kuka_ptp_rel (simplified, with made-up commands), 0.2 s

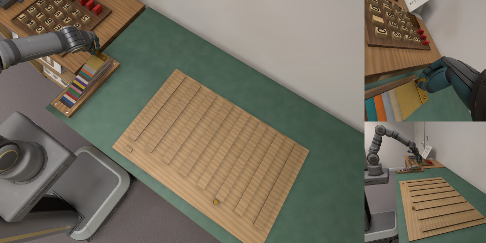R joints -10 16 -10 107 42 31 -62, 525 77 947, -1 0 -100, 85 53 -1, 9, tips 12 28 104, 18 49 105, 3 50 105. Torso joints 511. Base. Camera 246 -505 1702, 30 17 -94, 58 -81 4

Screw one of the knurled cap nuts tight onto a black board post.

PTP_REL {A1 -19.09, A2 -0.20, A3 -15.65, A4 1.86, A5 -20.39, A6 -5.43, A7 37.56}
GRIP(0.0)
SET_middle({middle_x 0.0, middle_y -1.6, middle_z -0.2})
